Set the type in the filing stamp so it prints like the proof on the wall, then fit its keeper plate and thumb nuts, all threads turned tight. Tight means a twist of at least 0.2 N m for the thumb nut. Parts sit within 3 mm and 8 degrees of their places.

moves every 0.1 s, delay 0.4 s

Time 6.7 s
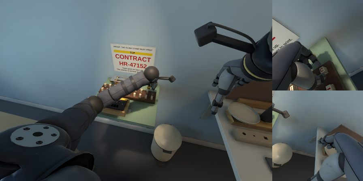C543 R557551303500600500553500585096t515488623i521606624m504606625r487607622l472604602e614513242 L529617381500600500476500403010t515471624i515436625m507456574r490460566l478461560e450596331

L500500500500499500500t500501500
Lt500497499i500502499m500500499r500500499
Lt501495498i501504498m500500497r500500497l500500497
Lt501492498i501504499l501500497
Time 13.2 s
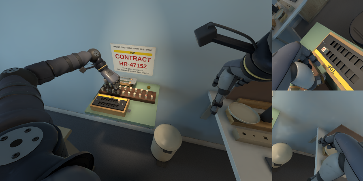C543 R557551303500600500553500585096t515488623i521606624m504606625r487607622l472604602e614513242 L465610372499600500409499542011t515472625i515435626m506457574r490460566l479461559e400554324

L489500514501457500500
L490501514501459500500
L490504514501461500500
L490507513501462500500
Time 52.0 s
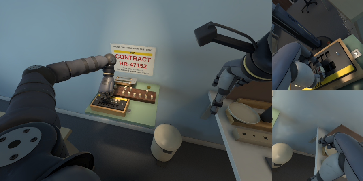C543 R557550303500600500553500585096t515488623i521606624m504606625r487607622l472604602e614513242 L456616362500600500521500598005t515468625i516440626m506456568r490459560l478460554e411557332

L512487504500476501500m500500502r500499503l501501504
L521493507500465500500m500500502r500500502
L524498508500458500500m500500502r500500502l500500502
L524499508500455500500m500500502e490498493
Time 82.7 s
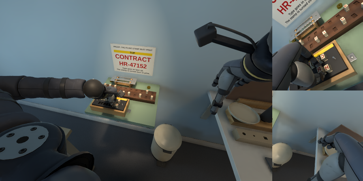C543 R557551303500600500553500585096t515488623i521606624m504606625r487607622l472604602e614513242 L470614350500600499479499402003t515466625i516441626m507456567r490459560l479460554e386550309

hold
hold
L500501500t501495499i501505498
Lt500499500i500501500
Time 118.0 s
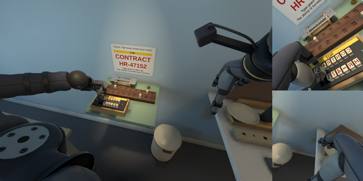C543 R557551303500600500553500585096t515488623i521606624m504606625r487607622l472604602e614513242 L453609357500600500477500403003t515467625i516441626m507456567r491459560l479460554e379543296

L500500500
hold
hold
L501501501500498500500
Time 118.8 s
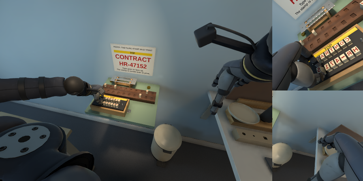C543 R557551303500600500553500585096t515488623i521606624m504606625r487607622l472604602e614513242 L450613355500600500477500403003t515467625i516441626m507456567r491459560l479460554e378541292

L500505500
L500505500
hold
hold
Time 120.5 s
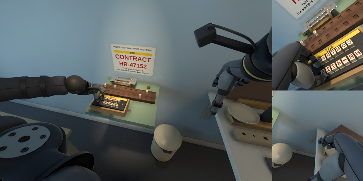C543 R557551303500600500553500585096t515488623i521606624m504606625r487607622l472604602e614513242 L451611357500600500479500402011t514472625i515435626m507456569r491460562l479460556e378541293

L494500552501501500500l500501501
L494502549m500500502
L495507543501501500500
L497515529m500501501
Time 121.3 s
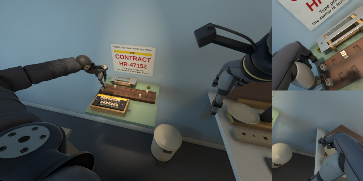C543 R557551303500600500553500585096t515488623i521606624m504606625r487607622l472604602e614513242 L446611397500600499476499403012t515472625i515434626m506456574r490459566l478461559e389551312

L500500499
L500501499t500495500i501506500
L500508499t500494500
L501513499t500494500i501507500
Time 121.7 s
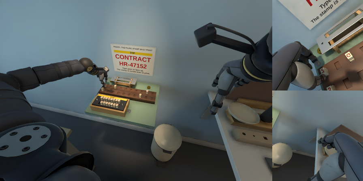C543 R557551303500600500553500585096t515488623i521606624m504606625r487607622l472604602e614513242 L446617401500600500476500403011t515472625i515434626m506457574r490459566l478461559e391553315

L501510499t500495500i501507500
Lt500498499i500504499
Lt501494498i501506498m500500498r500500498l501500498
L500500500i501506497m500500497r500500497
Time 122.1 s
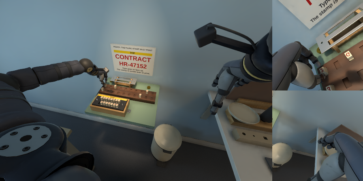C543 R557551303500600500553500585096t515488623i521606624m504606625r487607622l472604602e614513242 L446619401500600500476500403006t515468625i516438626m506457574r490459566l478461559e391553315

Lt500491498i501508498m500500497l501500497
L500499500t500492498m500500497r500500497
L500497500m500500497r500500497l500500498
L500489500500502500500
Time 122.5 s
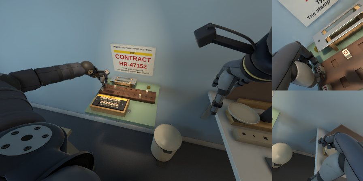C543 R557551303500600500553500585096t515488623i521606624m504606625r487607622l472604602e614513242 L446621401500600500476500403003t515467625i516441626m506457574r490459566l478461559e391554316

L501481499500506500500m500500497r500499498l500499498
L501477496500517500500
L500477492500529500500
L499482486500536500500
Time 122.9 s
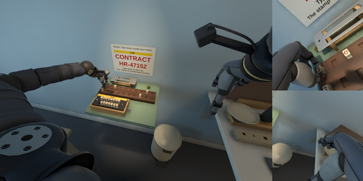C543 R557551303500600500553500585096t515488623i521606624m504606625r487607622l472604602e614513242 L446621401500600500476500403002t515466625i516441626m506456570r490460562l479461556e391554315

L500487482500538500500
L500492480500540500500
L501496479500541500500
L501499479499542499500
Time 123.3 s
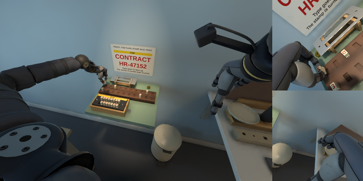C543 R557551303500600500553500585096t515488623i521606624m504606625r487607622l472604602e614513242 L446612399500600500452500412002t515466625i516441626m506456567r490459560l479460554e389551313

L501501479499542500500
L501501480499542500500
L501501480499542500500
L501500480499542500500e514505516
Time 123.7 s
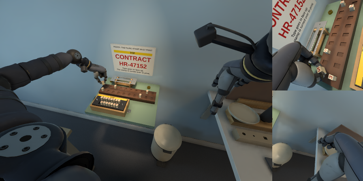C543 R557551303500600500553500585096t515488623i521606624m504606625r487607622l472604602e614513242 L446608390499600501411500455002t515466625i516441626m506456567r490459560l479460554e389550312

L501500479499541500500e515504516
L501500480499541501500e515504515
L500501479499542501500
L500500479499542501500
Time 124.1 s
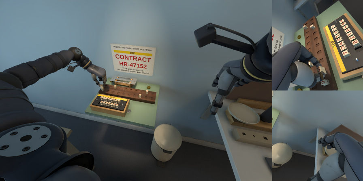C543 R557551303500600500553500585096t515488623i521606624m504606625r487607622l472604602e614513242 L446608382500600501402500517002t515466625i516441626m506456567r490459560l479460554e393554317

L501501478499542501500
L501501476500542501500
L500500475500541501500
L500501475499538501500
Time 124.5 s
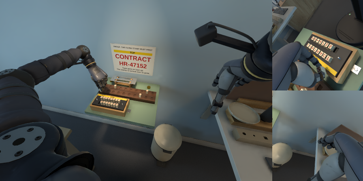C543 R557550303500600500553500585096t515488623i521606624m504606625r487607622l472604602e614513242 L446607373501600501431500572002t515466625i516441626m506456567r490459560l479460554e399555323

L500504477499533501500e501494502
L500510485500522501500
L500515494500510501500
L500512498
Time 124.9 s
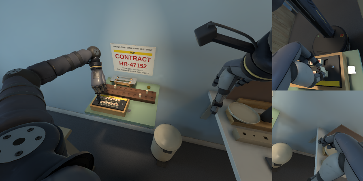C543 R557550303500600500553500585096t515488623i521606624m504606625r487607622l472604602e614513242 L447608362501600501488499599002t515466625i516441626m506456567r490459560l479460554e401556325

hold
hold
L500500500500500500500
L500500500
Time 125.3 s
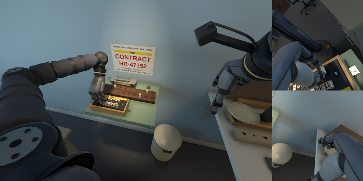C543 R557550303500600500553500585096t515488623i521606624m504606625r487607622l472604602e614513242 L447612356500600500523500597002t515466625i516441626m506456567r490459560l479460554e402555326

hold
L500502500
L500504500
L500505500500499500500t502493498
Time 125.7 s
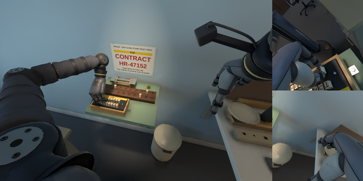C543 R557550303500600500553500585096t515488623i521606624m504606625r487607622l472604602e614513242 L447613356500600500523500597002t515466625i516441626m506456567r490459560l479460554e402555326

L500505500
L500506500
L500504500
hold
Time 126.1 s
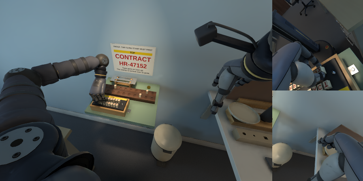C543 R557550303500600500553500585096t515488623i521606624m504606625r487607622l472604602e614513242 L447614356500600500523500597002t515466625i516441626m506456567r490459560l479460554e402555326

hold
L500501500t500496499i500504499
L500502500t500499500i500500501
L500501500t500501500i500498500
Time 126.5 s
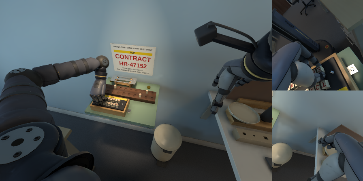C543 R557550303500600500553500585096t515488623i521606624m504606625r487607622l472604602e614513242 L447616356500600500522500598003t516466625i516441626m506456567r490459560l479460554e402556326

L500500500t500503500i499496500
L500499500t500504499i499495499
L500496500t500506499i499492499m500500502r500500502l500500501
L501489502500497500500t500503500i500495499r500501503l500501503
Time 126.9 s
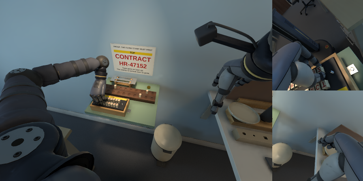C543 R557550303500600500553500585096t515488623i521606624m504606625r487607622l472604602e614513242 L447616356500600500522500598004t515467625i515441627m506456567r490459560l479460554e402556326

L504484505500491500500t500501500i500498499m500500502r500502503l500501504
L509488515500480500500t500499500i500501500m500500502r500501503l500501504
L513496525500470500500m500500502l500500502
L515500529500463500500m500500502r500500502l501500502
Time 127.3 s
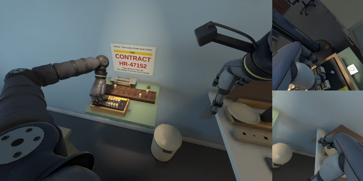C543 R557550303500600500553500585096t515488623i521606624m504606625r487607622l472604602e614513242 L447615356500600500522500598012t515472624i515435626m506457568r490459561l479460555e402556326

L516500529500459500500m500500502r500500502e506500504
L515500527501458500500m500500502e502498502
L514500525501457500500m500500502e496498497
L513500525501457500500m500500502
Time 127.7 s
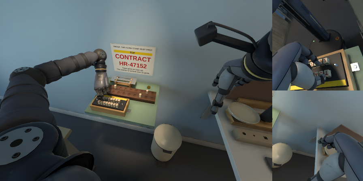C543 R557550303500600500553500585096t515488623i521606624m504606625r487607622l472604602e614513242 L451610364500600500486500599012t515472624i515434626m507457570r490460564l478461559e405556328

L512499525501457500500m500500502
L512500524501457499500
L512500523501457499500
L512500523501457500500
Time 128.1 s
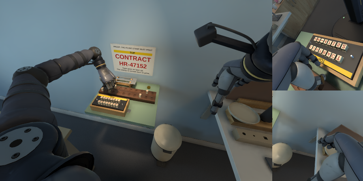C543 R557551303500600500553500585096t515488623i521606624m504606625r487607622l472604602e614513242 L458611376499600499429500570011t515472624i515434626m507457572r490460566l479461560e406556329

L513500523501457500500
L513500524501457500500
L514500524501458500500e498494499
L514499524501459500500
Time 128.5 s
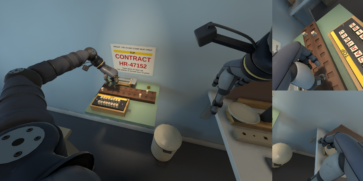C543 R557551303500600500553500585096t515488623i521606624m504606625r487607622l472604602e614513242 L464611387500600499401500512011t515472624i515435626m507457574r490460566l479461560e402556326

L514499524501461500500
L515501525501461500500
L516501528501461500500
L514505524501466501500
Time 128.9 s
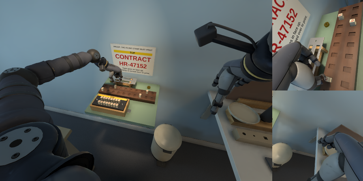C543 R557551303500600500553500585096t515488623i521606624m504606625r487607622l472604602e614513242 L469611397499600499414499449011t515472624i515435626m507457574r490460566l479461560e400554325

L510511517501473501500
L506511509501483501500
hold
hold
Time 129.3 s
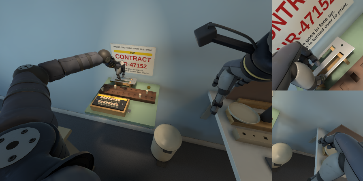C543 R557551303500600500553500585096t515488623i521606624m504606625r487607622l472604602e614513242 L476611409501600499456499410011t515472624i515435626m507457574r490460566l479461560e407555330

hold
L500504500
L500509500
L500510500
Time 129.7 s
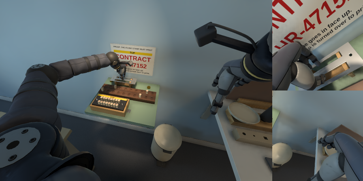C543 R557551303500600500553500585096t515488623i521606624m504606625r487607622l472604602e614513242 L478614413500600500476500403011t515472624i515435626m507457574r490460566l479461560e414556334

L500508499
L499504495
L498501491
L497500489
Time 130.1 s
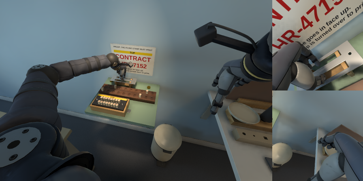C543 R557551303500600500553500585096t515488623i521606624m504606625r487607622l472604602e614513242 L478617413500600500475500403011t515472624i515435626m507457574r490460566l479461560e414557334

L497500490
L498497495
L500493499t500502501
L500487500t500501501e499494500
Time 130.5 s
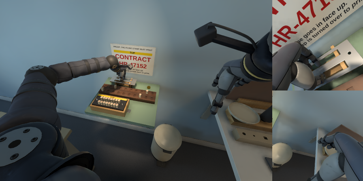C543 R557551303500600500553500585096t515488623i521606624m504606625r487607622l472604602e614513242 L477618410500600500475500403010t515471624i515435625m507457574r490460566l479461560e412557333

L500484500e498493499
L500489499t500499500e498495499
L500497499
hold
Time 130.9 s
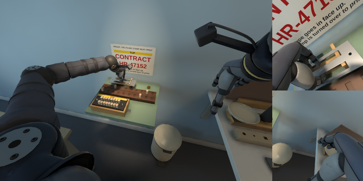C543 R557551303500600500553500585096t515488623i521606624m504606625r487607622l472604602e614513242 L477616408500600500476500403011t515472624i515435626m507457574r490460566l479461560e410557332

hold
hold
Lt500504500i500494501m499500504
Lt500516502i501482502m499496521
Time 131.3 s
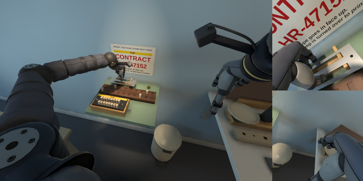C543 R557551303500600500553500585096t515488623i521606624m504606625r487607622l472604602e614513242 L477613408500600500476500403011t515472625i515435626m507457574r490460566l479461560e410555332

Lt500530501i504470501m498474543
Lt500535498i506468498m499451545
Lt500526496i506477496m499443528
Li505489497m502460508
L500499500m502481500
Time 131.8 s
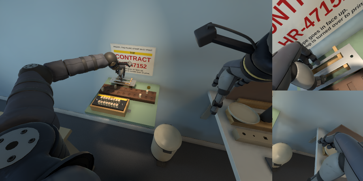C543 R557551303500600500553500585096t515488623i521606624m504606625r487607622l472604602e614513242 L477613408500600500475500403019t515476625i515428627m506457581r490460566l479461560e410555332

hold
hold
L500501500500501500500t500490501i500509501m500506500
L500503500m500512500
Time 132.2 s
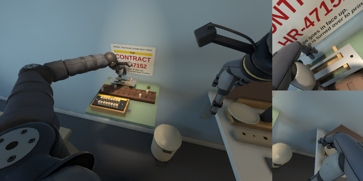C543 R557551303500600500553500585096t515488623i521606624m504606625r487607622l472604602e614513242 L477613408500600500475500403096t515511623i522395624m505400626r490460566l479461560e410555332

L500504500500501500500t500491501i500508501m500512500
L500504500t500494500i500506500m500505500
L500505499i500502500
L500506499t500492501i500503500m500502500r500499498l500500498
